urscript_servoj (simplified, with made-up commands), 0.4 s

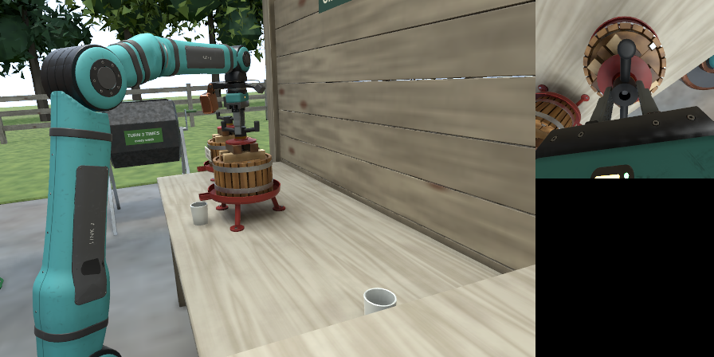R joints -23 9 81 0 90 -106, 693 271 304, 0 0 -100, -78 -63 0, 38. Camera 2 -716 457, 61 75 -26, 77 -64 -5
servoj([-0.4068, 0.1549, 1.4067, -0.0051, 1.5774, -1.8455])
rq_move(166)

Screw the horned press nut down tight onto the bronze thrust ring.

servoj([-0.4037, 0.1519, 1.4093, -0.0003, 1.5719, -1.5636])
rq_move(254)
